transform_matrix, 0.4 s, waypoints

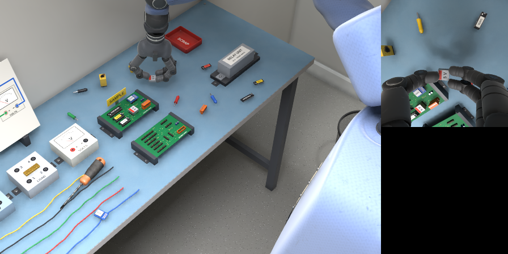R 917 -258 61, 9 3 -100, -69 -72 -8, 17, tips 0 -22 159, 15 18 161, -15 18 160. Base. Camera -120 744 1373, 44 -51 -74, -75 -66 1
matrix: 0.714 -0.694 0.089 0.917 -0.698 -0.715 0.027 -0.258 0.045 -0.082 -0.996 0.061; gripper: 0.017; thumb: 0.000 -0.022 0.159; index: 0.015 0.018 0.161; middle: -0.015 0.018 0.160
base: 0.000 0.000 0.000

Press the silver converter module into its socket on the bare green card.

matrix: 0.731 -0.482 0.482 0.884 -0.643 -0.724 0.250 -0.238 0.229 -0.492 -0.840 0.106; gripper: 0.003; thumb: 0.000 -0.013 0.155; index: 0.015 0.010 0.157; middle: -0.015 0.011 0.157
base: 0.000 0.000 0.001
